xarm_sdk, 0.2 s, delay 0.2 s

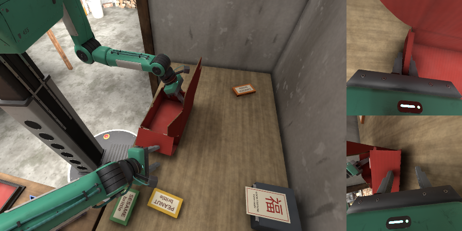R 432 -207 46, 43 65 -63, 5 -72 -69, 53. L 524 105 24, 49 -12 -86, -25 -97 0, 10. Base. Camera 534 -483 633, -7 62 -78, 100 7 -3
right.set_servo_cartesian([431.8, -207.0, 45.7, -132.4, -19.8, -16.2])
right.set_gripper_position(412)
left.set_servo_cartesian([524.4, 105.3, 23.7, -179.7, -30.1, -14.5])
left.set_gripper_position(76)
base.move(0.0, 0.0, 0.0)

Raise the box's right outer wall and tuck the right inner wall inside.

right.set_servo_cartesian([441.0, -181.2, 47.6, -126.2, -19.8, -16.2])
right.set_gripper_position(419)
left.set_servo_cartesian([524.4, 105.5, 15.8, -179.7, -30.7, -14.4])
left.set_gripper_position(74)
base.move(-0.1, -0.1, 0.0)
